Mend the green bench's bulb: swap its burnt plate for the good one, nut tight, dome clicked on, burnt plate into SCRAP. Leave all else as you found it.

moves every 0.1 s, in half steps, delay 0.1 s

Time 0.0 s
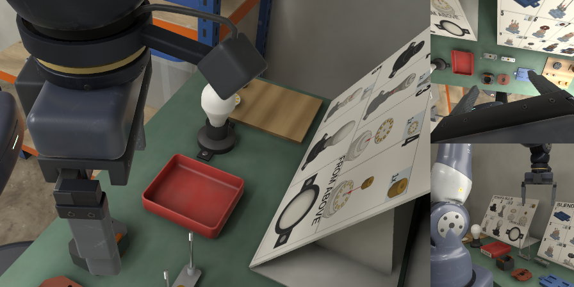C544 R484567306500600500498500400110e414480343

hold
R502504513
R507510532
R514518556
R519526577500502500500
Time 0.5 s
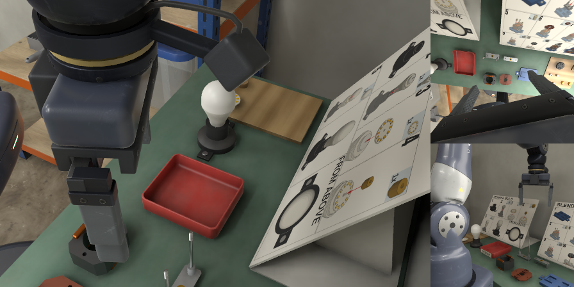C544 R486569312500600500498500400110e414479345

R520530590
R523534596
R523534596
R523532596501502498500
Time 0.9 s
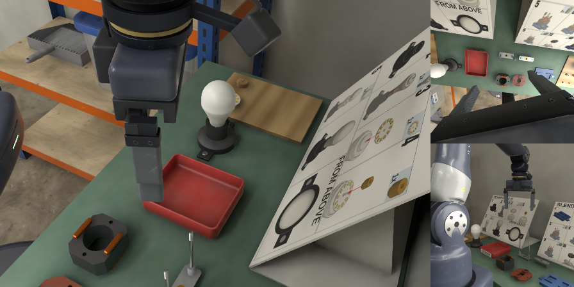C544 R491576333500600500497500400110e417480349

R522532597
R524534598502502501500
R524534598502502501500
R524532596
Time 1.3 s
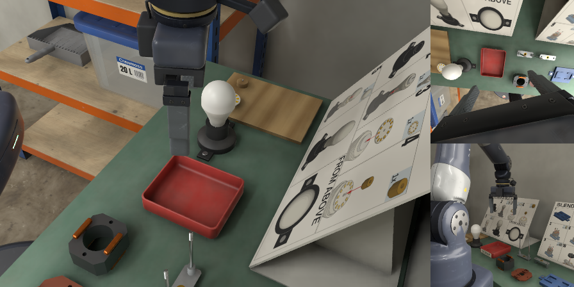C544 R496584354500600500495500400110e424481354

R524532598
R524534598
R523536596500502500500
R523538594
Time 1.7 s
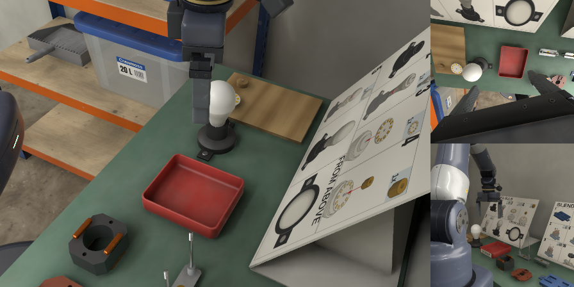C544 R501591375499600499494499400110e433485361

R522540587503502499500
R517538575
R512530555
R508520535
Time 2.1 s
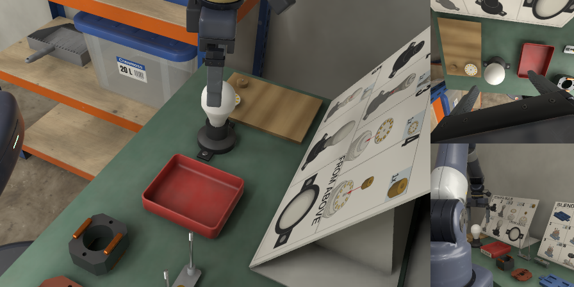C544 R505599392500600500493500400110e441491369

R503510516
R501504504
hold
hold
hold
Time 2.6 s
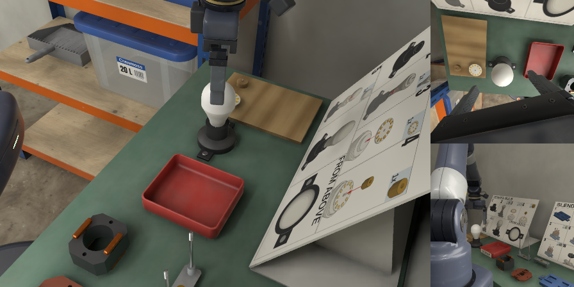C544 R505601394500600500493500400110e442492371

hold
hold
R499496497
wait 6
R498516499500500500460
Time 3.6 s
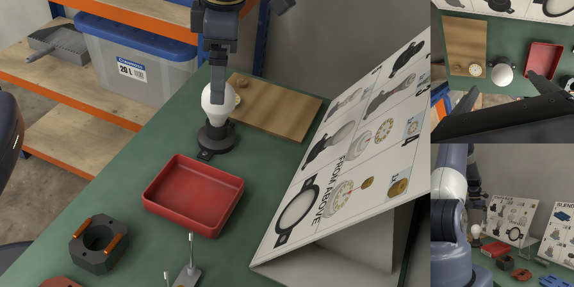C544 R505600394500600500493500400110e442492370

R498534499
R499544497
R499542497
R499534497
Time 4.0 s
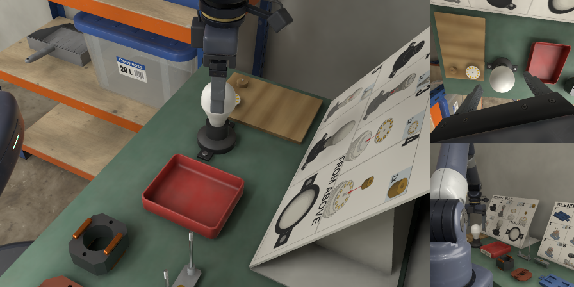C544 R505608394500600500493500400088e445494372

R498524499
hold
R496502499
hold
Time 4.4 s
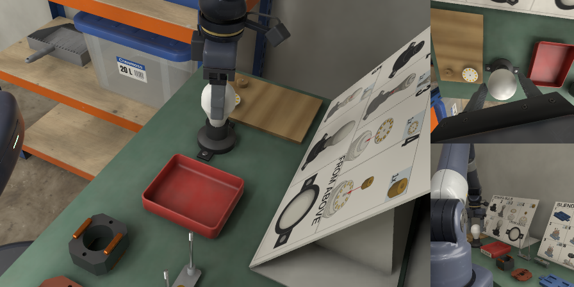C544 R505612394500600500493500400070e448496373

R499498497500500500482
hold
hold
hold
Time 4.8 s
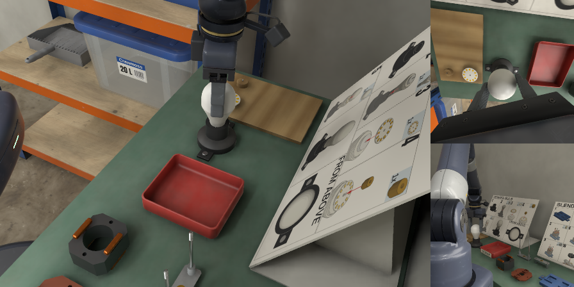C544 R505612394500600500493500400057e448496372

hold
R499500497500500500494
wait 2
R499492497
R499480497
R500462500
R505456504
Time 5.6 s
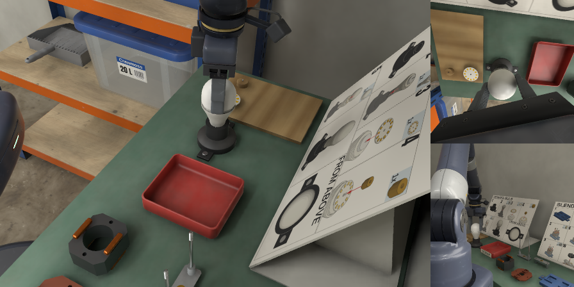C544 R505610394500600500493500400057e447495372

R529458519500508500500
R555466535500516500500
R573484546500524500500
R578500550501530498500
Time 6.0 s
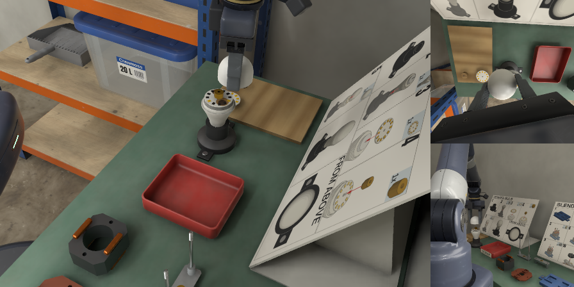C544 R516602401499600500483500402057e450498375

R578522550501534498500
R569542544501534498500
R552566534501536498500
R529580519501534498500
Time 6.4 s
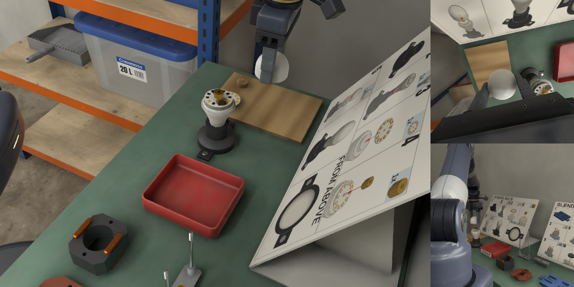C544 R531610411500600500458499409057e462513381

R514584507501530498500
R504574499501524498500
R499552497501514498500
R497530497
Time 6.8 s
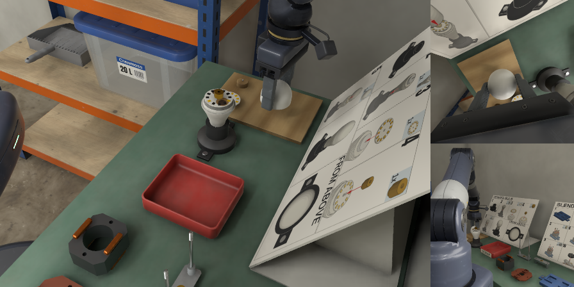C544 R533625412500600500443499418057e467521384

R496512499
hold
hold
R499498497
R499500497
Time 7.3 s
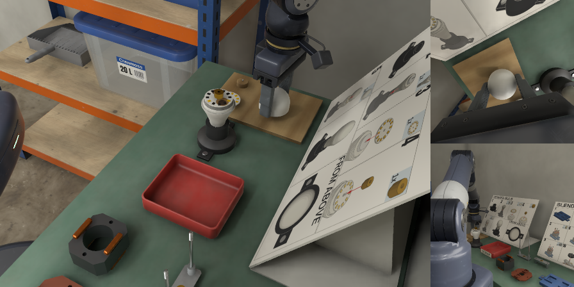C544 R533628412500600500443500418057e468523384

R499508497
R498516499
R498520499
R499516497
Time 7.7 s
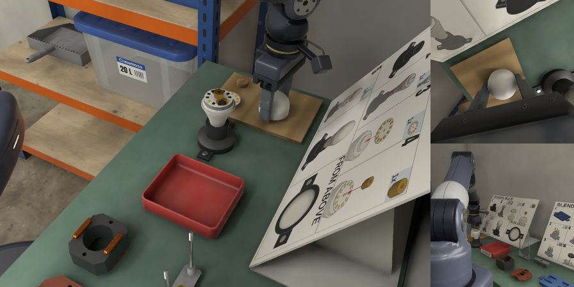C544 R533631412500600500443500418057e469524384

R499506497
hold
hold
R498500499500500500514
R498500499500500500513
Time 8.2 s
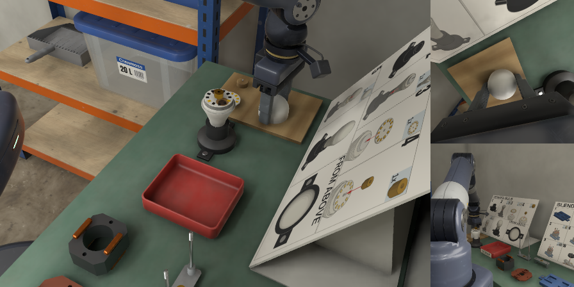C544 R533632412500600500443500418057e469525384

hold
hold
hold
hold
R499476497500502500500
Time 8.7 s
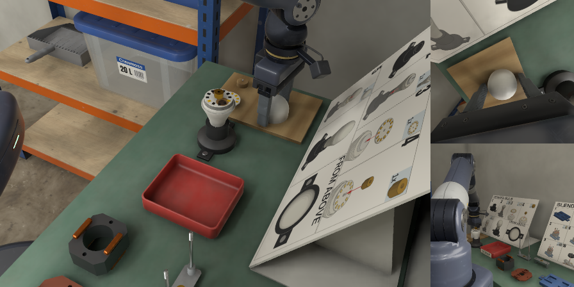C544 R533633412500600500443500418070e469525385

R499450497500508500500
R499424497500536500500
R497410497500564500460
R488400491500580500460
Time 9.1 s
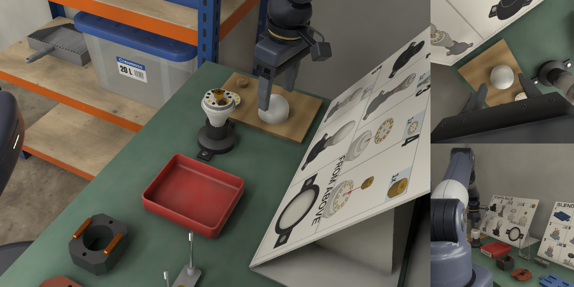C544 R533621412500600499428499430070e467521384

R474404484500582500460
R452424469501584498465
R429450455500584500500
R418474444500582500500
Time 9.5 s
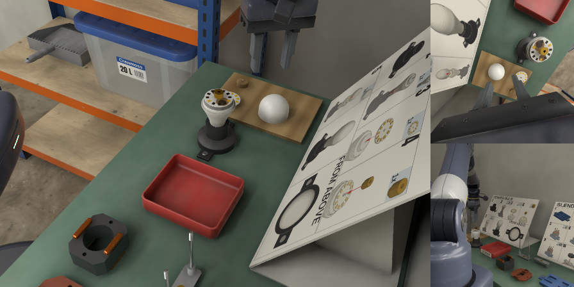C544 R523602406500600500400500493034e454503377

R414492443500582500500
R424504451500572500500
R440510461500558500500
R462522475500544500500
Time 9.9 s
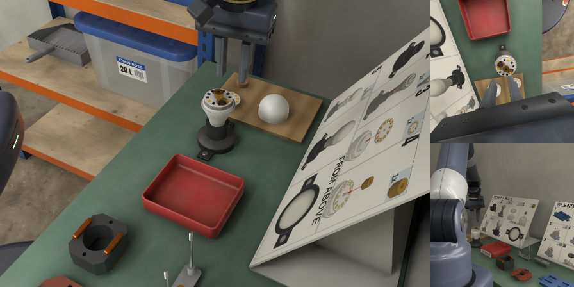C544 R509602396500600500409500540026e446495372

R481530489499532502500
R493530495499520502500
R499522497500510500474
R498514499
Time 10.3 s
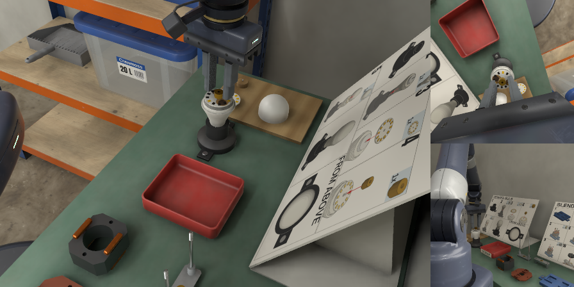C544 R505608394500600500420500559025e446495372

R498504499
hold
hold
hold
R499498497500454500500
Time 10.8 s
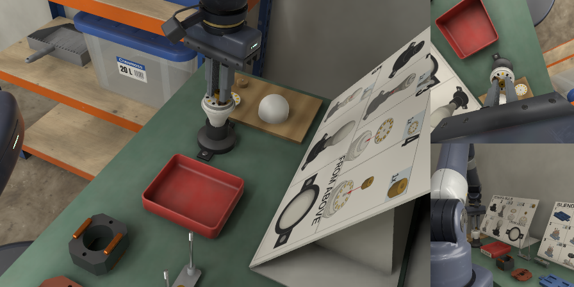C544 R505609394500600500420500560014e446495372

R499498497500408500500
R499498497500390500500
R499498497500388500500
R499498497500390500500
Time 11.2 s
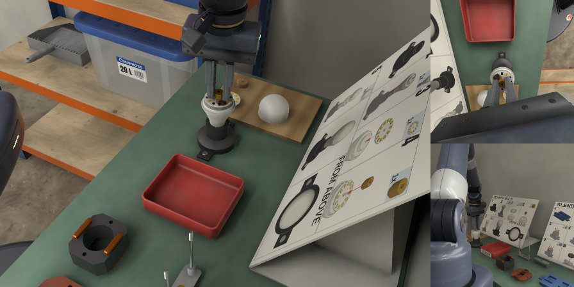C544 R505609394500600500400500509014e446495372

R499498497500388500500
R499498497499388502500
R499498497499388502500
R499498497500388500500
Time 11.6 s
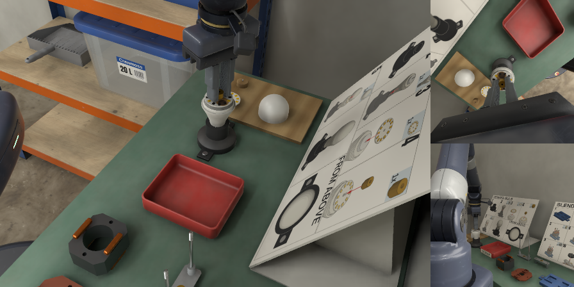C544 R505609394500600500426500432014e446495372

R499498497500390500500
R499498497500388500500
R499498497500388500500
R499498497500386500500
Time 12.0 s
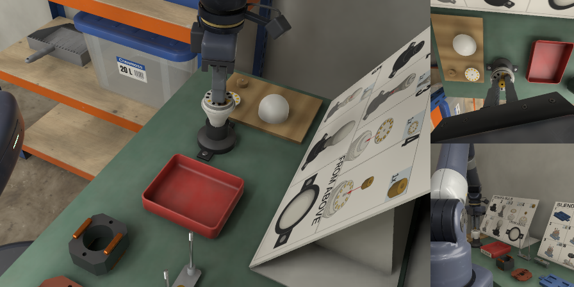C544 R505609394500600500500500400014e446495372

R499498497499388502500
R499498497499388502500
R499498497500388500500
R499498497500390500500
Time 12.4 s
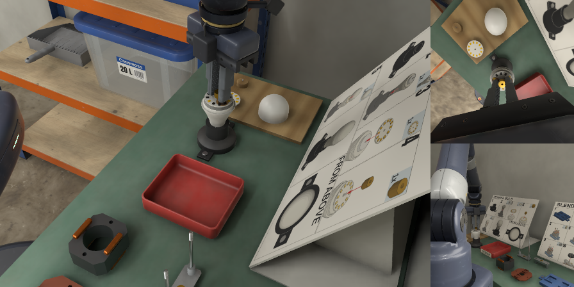C544 R505609394500600500575500434014e446495372

R499498497500390500500
R499498497500390500500
R499498497500390500500
R499498497500386500500
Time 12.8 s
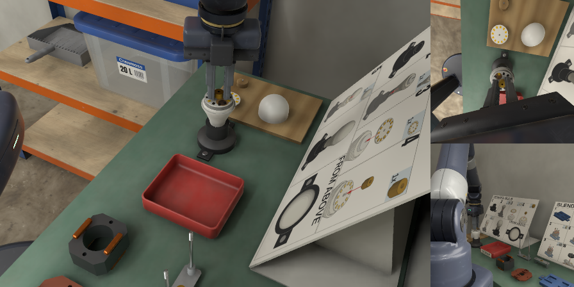C544 R505609394500600500598500521014e446495372

R499498497499388502500
R499498497499388502500
R499498497500388500500
R499498497500388500500
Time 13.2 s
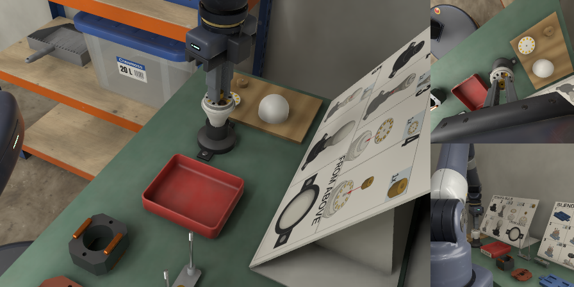C544 R505609394500600500550500587014e446495372

R499498497500396500500
R499498497500434500500
R499498497500476500500
hold
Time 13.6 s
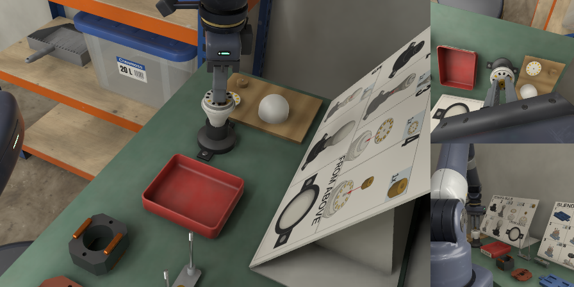C544 R505609394500600500493500600014e446495372

hold
R499498497500502500514
R499498497500510500507
R499498497500548500500
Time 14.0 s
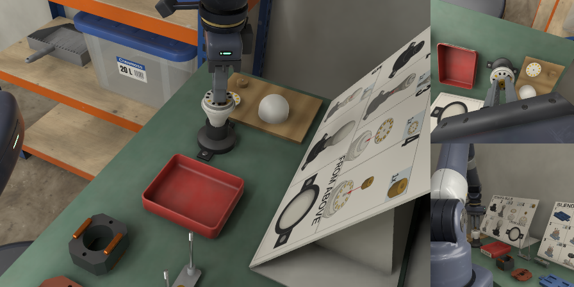C544 R505609394500600500493500600019e446495372

R498498499500588500500
R498500499501608498500
R498500499501612498500
R498498499500610500500
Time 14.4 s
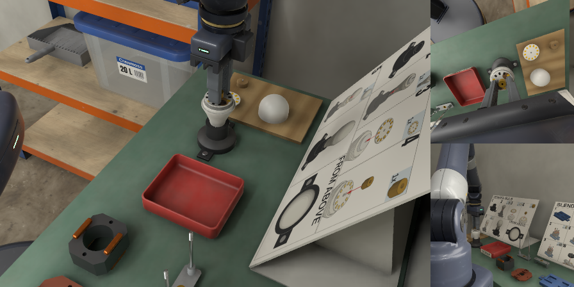C544 R505609394500600500563500578021e446495372

R498498499500612500500
R498498499500612500500
R499498497500612500500
R499498497500610500500
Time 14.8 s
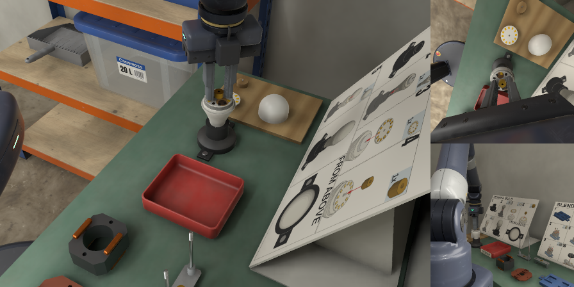C544 R505609394500600500599500515021e446495372

R498500499500610500500
R498500499500610500500
R498498499500610500500
R499498497500610500500
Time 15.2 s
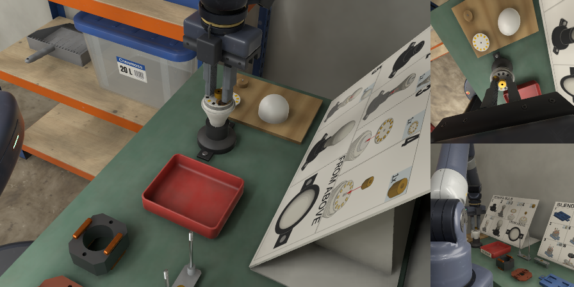C544 R505609394500600500579500438021e446495372

R499498497500612500500
R499498497500612500500
R498498499501610498500
R498500499501610498500
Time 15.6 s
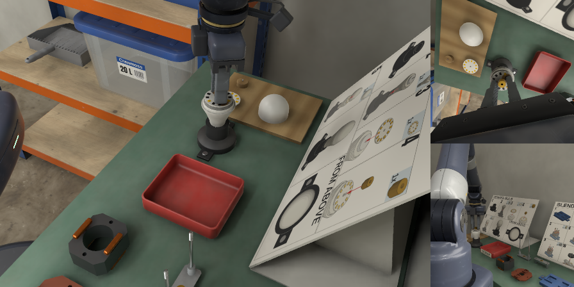C544 R505609394500600500507500400021e446495372

R498500499500612500500
R499498497500610500500
R499498497500612500500
R498498499500610500500
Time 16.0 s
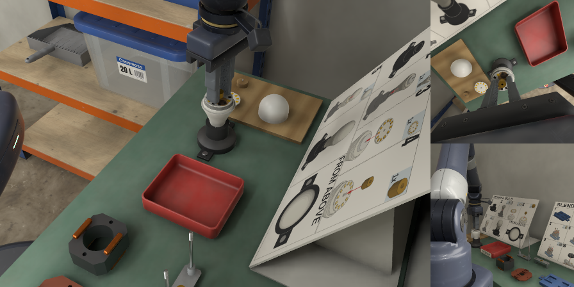C544 R505609394500600500431500428021e446495372

R498498499500610500500
R498498499500612500500
R499500497500612500500
R499500497499612497500
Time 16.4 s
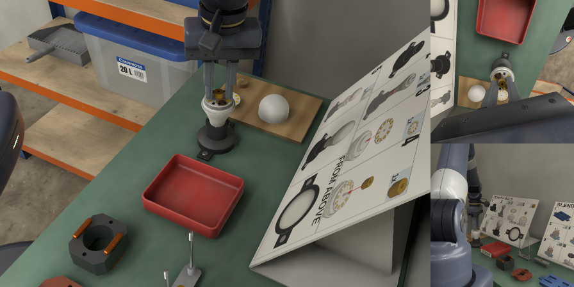C544 R505609394499600500401499513021e446495372

R498498499499604497489
R498498499500566500500
R499498497500518500500
R499498497500460500500
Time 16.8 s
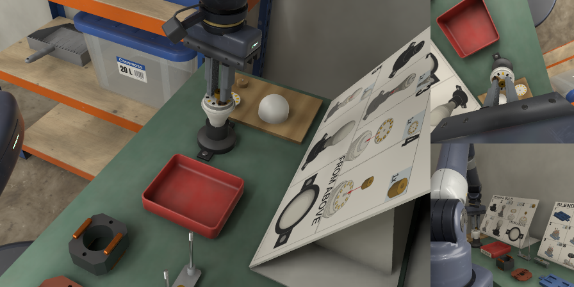C544 R505609394500600500419500559015e446495372

R499498497500412500500
R498498499500392500495
R498498499500390500504
R499498497502388501500
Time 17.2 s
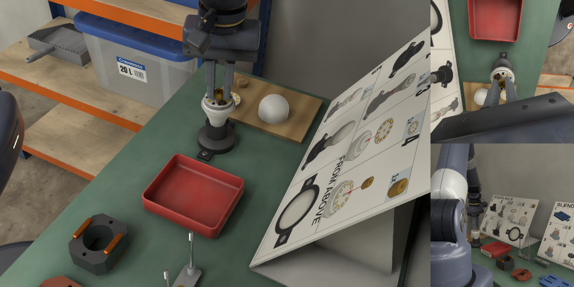C544 R505609394500600500400500499015e446495372

R499498497501388503500
R499498497499390502500
R499498497500388500500
R499498497500388500500
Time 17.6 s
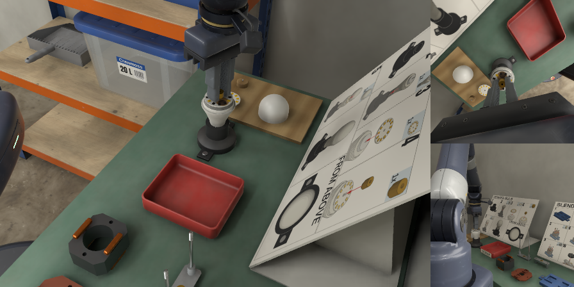C544 R505609394500600500434500425015e446495372

R498498499500390500500
R498498499500388500500
R499498497500386500500
R499498497500388500500
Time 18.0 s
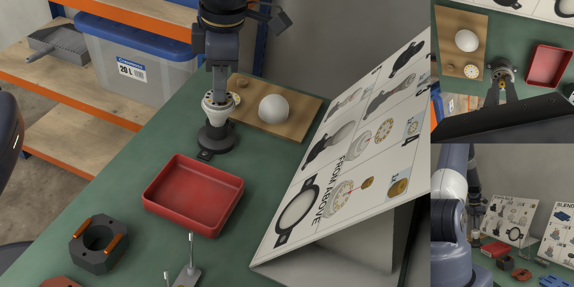C544 R505609394500600500511500401015e446495372

R499498497500388500500
R499498497500386500500
R499498497500388500500
R499498497500390500500
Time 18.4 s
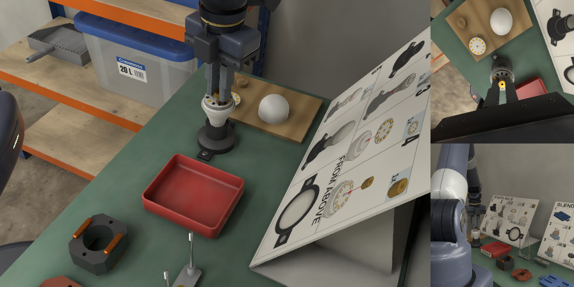C544 R505609394500600500581500441015e446495372

R499498497499386502500
R499498497499388502500
R499498497500388500500
R499498497500388500500
